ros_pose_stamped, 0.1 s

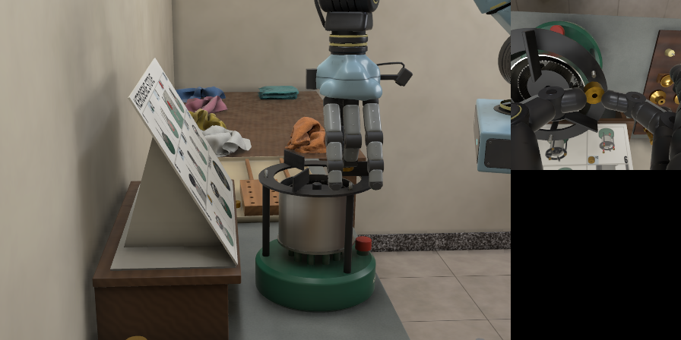R 391 507 1056, -2 4 -100, -30 95 5, 16, tips 0 -23 158, 30 96 176, 0 16 161, -30 95 176. Base. Camera 241 1598 1369, 25 -92 -29, -96 -27 0
pose: {position: {x: 0.3912, y: 0.5066, z: 1.0558}, orientation: {x: 0.153, y: -0.988, z: -0.023, w: 0.006}}
gripper: {position: 0.0160}
thumb: {thumb_x: 0.0000, thumb_y: -0.0228, thumb_z: 0.1582}
index: {index_x: 0.0303, index_y: 0.0957, index_z: 0.1763}
middle: {middle_x: 0.0000, middle_y: 0.0165, middle_z: 0.1605}
ring: {ring_x: -0.0303, ring_y: 0.0949, ring_z: 0.1763}
base: {forward: 0.0000, left: 0.0000, turn_left: 0.000}

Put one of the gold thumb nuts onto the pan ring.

pose: {position: {x: 0.3904, y: 0.5057, z: 1.0542}, orientation: {x: 0.153, y: -0.988, z: -0.031, w: 0.004}}
gripper: {position: 0.0010}
thumb: {thumb_x: 0.0000, thumb_y: -0.0191, thumb_z: 0.1567}
index: {index_x: 0.0303, index_y: 0.0956, index_z: 0.1764}
middle: {middle_x: 0.0000, middle_y: 0.0113, middle_z: 0.1575}
ring: {ring_x: -0.0303, ring_y: 0.0945, ring_z: 0.1765}
base: {forward: 0.0002, left: 0.0000, turn_left: 0.000}
